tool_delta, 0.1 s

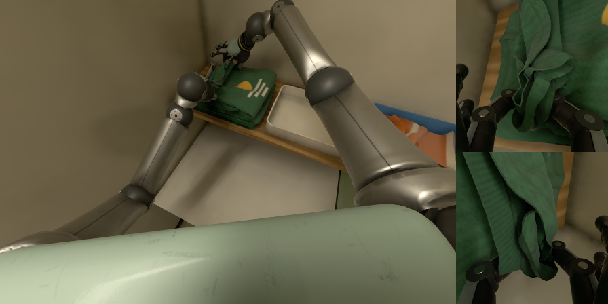R 3 415 718, -39 79 47, -74 -58 35, 1, tips 0 -9 145, 23 77 145, 0 10 146, -23 82 144. L -84 420 544, 5 63 78, 82 42 -40, 3, tips 0 13 145, 23 -78 145, 0 -8 147, -23 -78 145. Base. Head -6 59. Camera 1652, 0 86 52, 100 0 0

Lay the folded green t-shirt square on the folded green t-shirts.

R500495501500500500499t500533477i500500500m500453463r500500500 L498505501500500500497t500465478i500500500m500546462r500499500 B500500500
